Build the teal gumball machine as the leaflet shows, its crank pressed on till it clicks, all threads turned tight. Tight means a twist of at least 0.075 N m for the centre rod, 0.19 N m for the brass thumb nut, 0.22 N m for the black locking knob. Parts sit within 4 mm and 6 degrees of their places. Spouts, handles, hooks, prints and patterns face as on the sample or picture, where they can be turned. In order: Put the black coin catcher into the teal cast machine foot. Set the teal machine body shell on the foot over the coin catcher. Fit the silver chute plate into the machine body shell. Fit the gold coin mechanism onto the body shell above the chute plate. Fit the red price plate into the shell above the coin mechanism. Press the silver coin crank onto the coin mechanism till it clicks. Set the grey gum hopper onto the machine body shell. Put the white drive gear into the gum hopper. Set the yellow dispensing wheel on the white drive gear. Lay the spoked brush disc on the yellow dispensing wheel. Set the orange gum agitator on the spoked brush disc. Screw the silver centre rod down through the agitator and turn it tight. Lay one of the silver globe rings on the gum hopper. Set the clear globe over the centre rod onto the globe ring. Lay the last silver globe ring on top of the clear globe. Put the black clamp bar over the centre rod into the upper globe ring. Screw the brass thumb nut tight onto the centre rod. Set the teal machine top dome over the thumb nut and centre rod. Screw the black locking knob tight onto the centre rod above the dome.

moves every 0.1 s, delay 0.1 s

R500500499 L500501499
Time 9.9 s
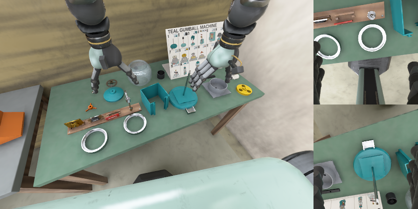C553 R555577334500600499401500483126t500425645i523574647m500574647r477574647e610494286 L462574331501600500599499517126t500576645i523426647m500426647r477426647e409489277

R500499499 L500499499
R500494499e500493500 L500494499e500493500
R500487499e500486501 L500487499e500486500
R499480499e500481501 L499480498e500481500
R499476499e499478499 L499476498e501478499
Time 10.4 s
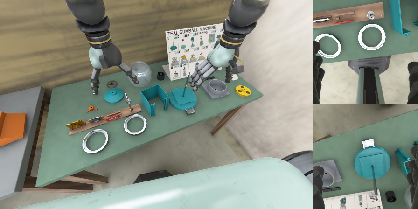C553 R555576334500600499401500483126t500425645i523574647m500574647r477574647e610494286 L462573330500600500599500517126t500576645i523426647m500426647r477426647e409488277

R500477499e499478499 L500477499e501478499
R500478499e499479500 L500478499e501479500
R500480499e500480500 L500480499e500480500
R500481499e500480500 L500481499e500480500
R500481498e500480500 L500481499e500481501
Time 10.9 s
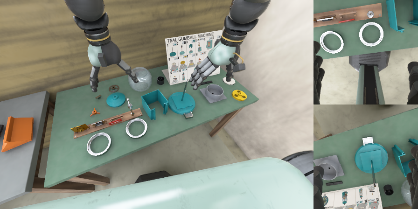C553 R555575334500600499401500483126t500425645i523574647m500574647r477574647e609493285 L462572330501600500599499517126t500576645i523426647m500426647r477426647e409488277

R500481498e500480501 L500481499e500481501
R500480499e500480501 L500480499e500479500
R500480499e500480501 L499481499e500479500
R500481499e500479500 L500481499e500480500
R499481499e499479500 L500481499e500480501
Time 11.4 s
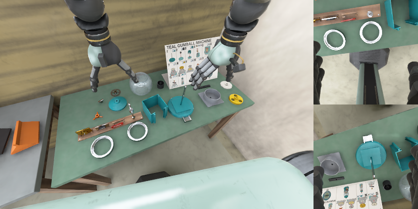C553 R555575334500600499401500483126t500425645i523574647m500574647r477574647e609493285 L462572331501600500599499517126t500576645i523426647m500426647r477426647e409488277

R499483499e500481501 L500483499e499481501
R500488499e501484502 L499488499e499484503
R500495499 L499495498e499492502
L500499499
hold
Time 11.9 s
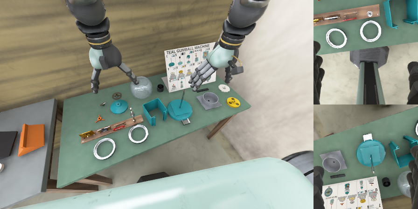C553 R555577334500600499401500483126t500425645i523574647m500574647r477574647e610494286 L462574331501600500599499517126t500576645i523426647m500426647r477426647e409489277

hold
L500500498
hold
Ri500504499r500504499
Ri500512494r500512494
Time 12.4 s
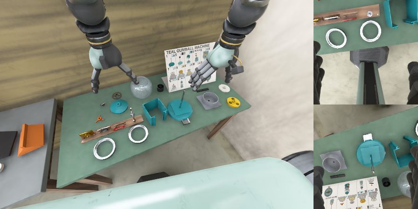C553 R555577334500600499401500483126t500425645i523575647m500574647r477575647e609494286 L462574330501600500599499517126t500576645i523426647m500426647r477426647e409489277

Ri500518490r500518490
Ri500519489r500519489
Ri500514491r500514491
Ri500512491r500512491
Ri500508493r500508493
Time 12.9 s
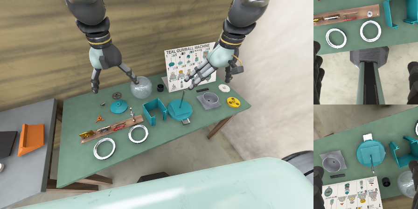C553 R555577334500600499401500483126t500424645i523597634m500574647r477597634e609494286 L462574330501600500599499517126t500576645i523426647m500426647r477426647e409489277

Ri500506495r500506495
hold
B502496502
B507487507
B514476513
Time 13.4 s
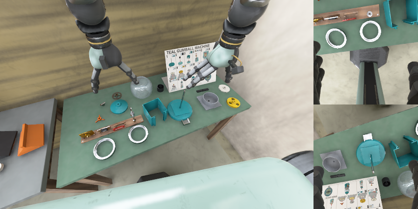C552 R556577334500600499401500483126t500424645i523603629m500574647r477603629e611494287 L462574331501600500599499517126t500576645i523426647m500426647r477426647e410489278

B520466517
B525458521
B529452525
B531449527
B533446529
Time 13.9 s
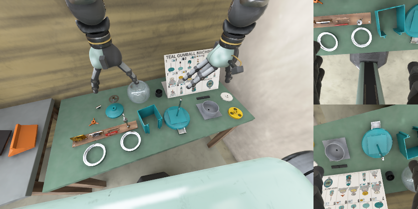C553 R555577334500600499401500483126t500424645i523603629m500574647r477603629e610494286 L462574331501600500599499517126t500576645i523426647m500426647r477426647e409489278

B532447529
B530449527
B527454524
B524461521
B519468517
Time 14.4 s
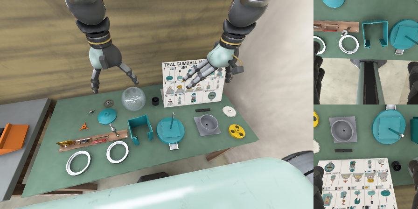C553 R555577334500600499401500483126t500424645i523603629m500574647r477603629e609494285 L462574330500600500599500517126t500576645i523426647m500426647r477426647e408489277

B513478512
B506488506
hold
hold
hold
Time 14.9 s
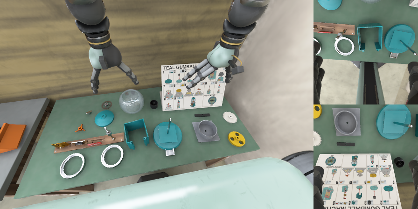C553 R555577334500600499401500483126t500424645i523603629m500574647r477603629e610494286 L462574330501600500599499517126t500576645i523426647m500426647r477426647e409489277

hold
hold
hold
hold
hold
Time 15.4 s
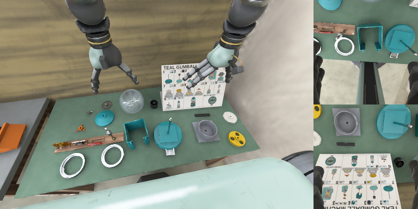C553 R555577334500600499401500483126t500424645i523603629m500574647r477603629e609494286 L462574330501600500599499517126t500576645i523426647m500426647r477426647e409489277

R491501494500498500500t500503500m500497500
R481501489500495500500t500507500m500493500
R470500483500493500500t500510500m500490500
R460500482500490500500t500511500m500490500
R454501494500487500500t500510499m500490499e468487515
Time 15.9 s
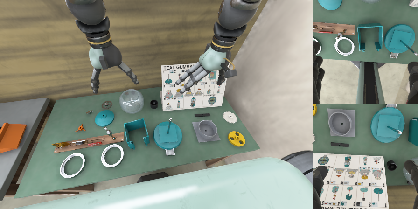C553 R543577328501600499404500473112t500434645i523603629m500564647r477603629e604491289 L462574331500600500599500517126t500576645i523426647m500426647r477426647e409489277

R454501510500486500500t500508500m500489500e460487519
R457501527500486501500t500506500m500489500e457492522
R464501538500486501500t500506500m500490500e457497522
R471501542500487501500t500506500m500496500e458500520
R473500544501488501500t500507500m500496500e458502518
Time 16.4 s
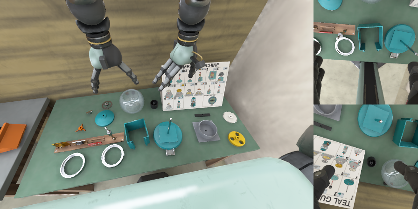C553 R522577344501600499414500449088t500444646i523603629m500549647r477603629e580487300 L462574330501600500599499517126t500576645i523426647m500426647r477426647e409489277

R474500544501489500500t500504500m500499500e458508520
R474501544501489500500t500505500i500497502m500485499r500497502e457514522
R474505545501488500500t500498500i500499500m500499500r500499500e453516519
R475509544501487500500t500501499i500501500r500501500e452520518
R477520538501486501500t500502499m500504500e458527519
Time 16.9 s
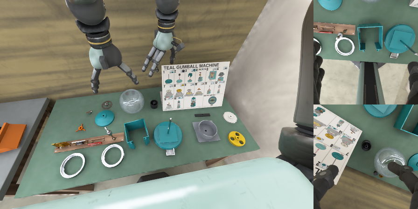C553 R508579370501600499428500430079t500447646i523601630m500544647r477601630e554495311 L462574330500600500599499517126t500576645i523426647m500426647r477426647e409489277

R481532531501485501500t500504500m500503500e468533520
R488543521501486500500t500503500e482535519
R494550511501487500500e496535519
R499553503501488501500e506533517
R501553500501488501500e509534516
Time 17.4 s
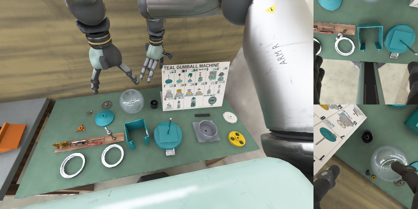C553 R501602380500600499449499414079t500450645i523603629m500547647r477603629e546513321 L462574330501600500599499517126t500576645i523426647m500426647r477426647e409489277

R501554499501488500500e507534514
R500554499501489500500e504535512
R500552499501489501500e501534510
R500553499501489501500e499535508
R501553499501489500500e496536506
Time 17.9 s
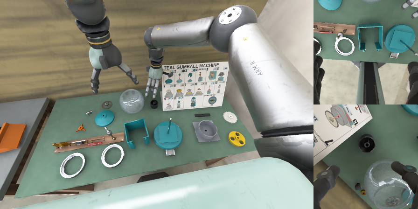C553 R501631380500600500469500405079t500450645i523603629m500547647r477603629e547532327 L462574330501600500599499517126t500576645i523426647m500426647r477426647e409489277

R501554498500488500500e495537505
R500549499500489500500e493538504
R500545499501491500500
R500534499501493500500
R500522499501495501500
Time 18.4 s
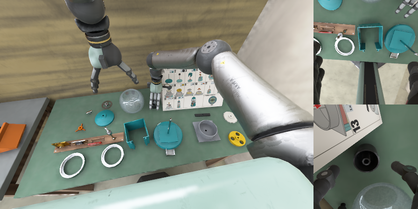C553 R501656380500600500488500401079t500450645i523603629m500547647r477603629e543550328 L462573330501600500599499517126t500576645i523426647m500426647r477426647e409488277

R501511499
R501504499500499500500
hold
hold
hold
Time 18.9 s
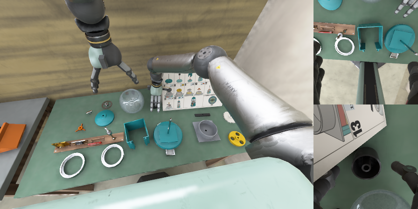C553 R502659380500600500491500400079t500450645i523603629m500547647r477603629e543552328 L462573330501600500599499517126t500576645i523426647m500426647r477426647e409488277

hold
hold
R500500498
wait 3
R494504500
R488508500
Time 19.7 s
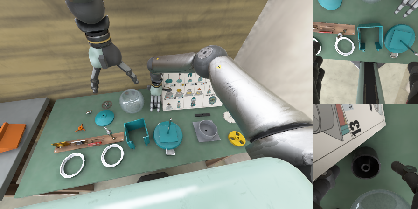C553 R501659380500600500491500400079t500450645i523603629m500547647r477603629e541552328 L462573330501600500599499517126t500576645i523426647m500426647r477426647e409488277

R489515500e483522494
R494520500e485526494
R498520499e489521494
R500516499
R501509499
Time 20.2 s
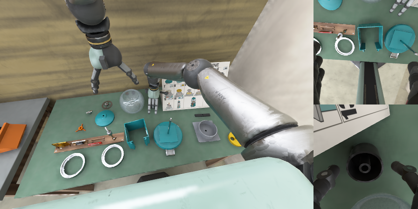C553 R497669381500600500491500400079t500450645i523603629m500547647r477603629e535563325 L462574330501600500599499517126t500576645i523426647m500426647r477426647e409489277

hold
hold
Rt500501500m500499500
Rt500504500m500495500
hold
Rt500504500m500495500
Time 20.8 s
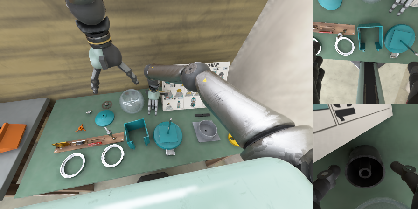C553 R497670381500600500491500400073t500453645i523603629m500544647r477603629e535564325 L462574330501600500599499517126t500576645i523426647m500426647r477426647e409489277

Rt500503500m500495500
Rm500495500
Rt500502500m500495500
Rt500504500m500495500
Rt500505500m500495500
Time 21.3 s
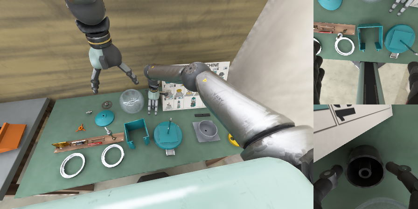C553 R497670381500600500491500400064t500456645i523603629m500537647r477603629e535564325 L462574330501600500599499517126t500576645i523426647m500426647r477426647e409489277

Rm500495500
Rt500505500m500495500
Rt500505500m500495500
Rt500505500m500495500
Rt500503500i500499501m500494499r500499501
Rt500507499i500495504m500487497r500495504
Rt500511498i500494505m500482495r500494505
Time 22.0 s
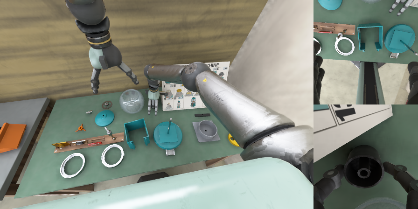C553 R497670381500600500491500400054t500461645i523602630m500532647r477602630e535564325 L462574330501600500599499517126t500576645i523426647m500426647r477426647e409489277

Ri500494505r500494505
Rt500512498i500494505m500482496r500494505
Rt500512498i500494505r500494505
Ri500493505r500493505
Ri500493504r500493504
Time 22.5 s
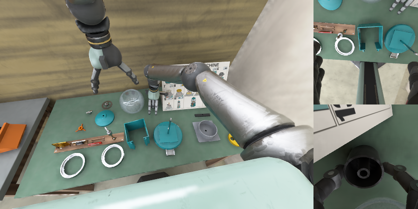C553 R497670381500600500491500400052t500461645i523593637m500531647r477593637e535564325 L462574330501600500599499517126t500576645i523426647m500426647r477426647e409489277

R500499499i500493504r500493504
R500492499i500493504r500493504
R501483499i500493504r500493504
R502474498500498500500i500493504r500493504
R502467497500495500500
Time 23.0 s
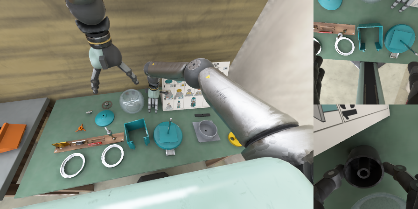C553 R497663380500600500492500400052t500461645i523582643m500531647r477582643e538558327 L462574330501600500599499517126t500576645i523426647m500426647r477426647e409489277

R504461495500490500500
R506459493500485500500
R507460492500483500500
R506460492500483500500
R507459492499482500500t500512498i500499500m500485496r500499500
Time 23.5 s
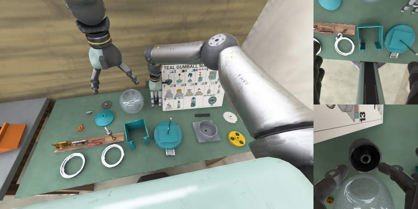C553 R500641377500600501519501402030t500469644i523579645m500517644r477579645e549540329 L462574330501600500599499517126t500576645i523426647m500426647r477426647e409489277

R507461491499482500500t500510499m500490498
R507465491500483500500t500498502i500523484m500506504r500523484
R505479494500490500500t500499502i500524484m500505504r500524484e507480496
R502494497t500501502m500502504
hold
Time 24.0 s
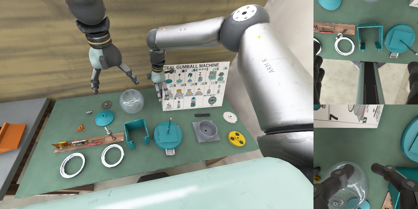C553 R503627374500600500541500409025t500473645i523600631m500517646r477600631e554528327 L462574330501600500599499517126t500576645i523426647m500426647r477426647e409489277

R500501499500500500500t500505500m500496500
Rt500500499m500508500
Rt500495500m500513500
Rt500491500m500516500
R500500500t500489500m500514500
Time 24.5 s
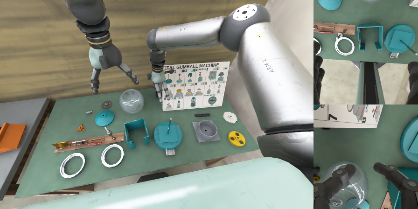C553 R503627374500600500541500409034t500473645i523602629m500524647r477602629e554528327 L462574330501600500599499517126t500576645i523426647m500426647r477426647e409489277

Rt500488500m500513500
Rt500487500m500512500
Rt500487500m500512500
Rt500488500m500512500
Rt500491500
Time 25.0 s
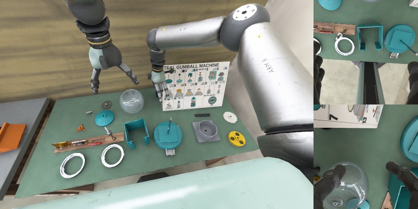C553 R503627374500600500541500409068t500457645i523602629m500542647r477602629e554528327 L462574330501600500599499517126t500576645i523426647m500426647r477426647e409489277

hold
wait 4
Li500499500r500499500
Li500493497r500493497
Li500486493r500486493
Li500482490r500482490
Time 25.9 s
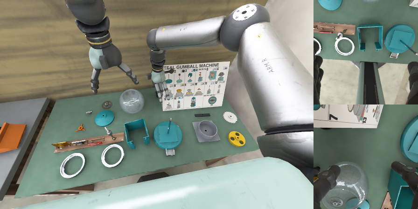C553 R503627374500600500541500409078t500451645i523602629m500547647r477602629e554528327 L462574330501600500599499517126t500576645i523420644m500426647r477420644e409489277

Li500479486r500479486
hold
Li500490492r500490492
Li500494496r500494496
hold
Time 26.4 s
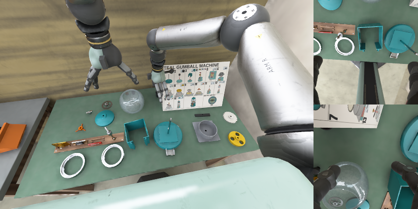C553 R503627374500600500541500409078t500451645i523602629m500547647r477602629e554528327 L462574330501600500599499517126t500576645i523399630m500426647r477399630e409489277

R501498498501500500500
R503491497503500501500
R506482495505500502500
R508473493508500503500
R510466491510500504500
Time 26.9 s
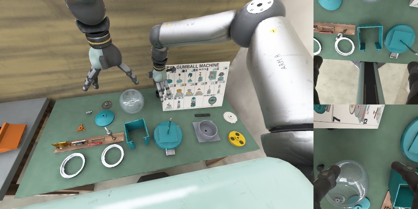C553 R505619372497600508541508409078t500451645i523602629m500547647r477602629e563522325 L462574330501600500599499517126t500576645i523397629m500426647r477397629e409489277

R512460490512500504500
R512459490512500504500
R511462490511500504500
R509469492509500504500e525483485
R507477494507500503500
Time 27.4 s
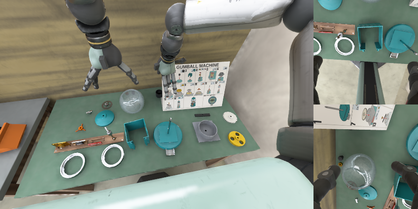C553 R510599368489595528539530413078t500451645i523602629m500547647r477602629e582511317 L462574330501600500599499517126t500576645i523397629m500426647r477397629e409489277

R504487496504500501500
R501495498
R500499499
R500500499500500500500
hold
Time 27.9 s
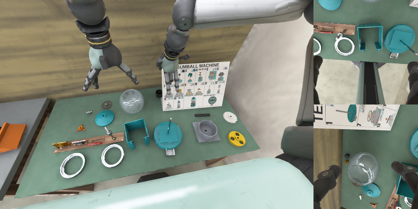C553 R512595367488594532539534414078t500451645i523602629m500547647r477602629e585509315 L462574330501600500599499517126t500576645i523397629m500426647r477397629e409489277

B502499500
B509493500
B519485500
R502503502 B530476500
B539470499
B545466499
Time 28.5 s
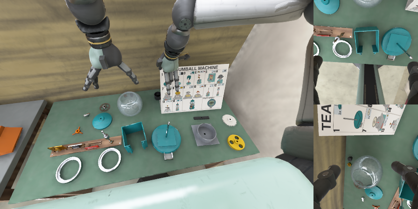C552 R512595368489594532539534414078t500451645i523602629m500547647r477602629e587509319 L462574331501600500599499517126t500576645i523397629m500426647r477397629e411489281

B546465500
B544466500
B540469500
B533474499
B524481499
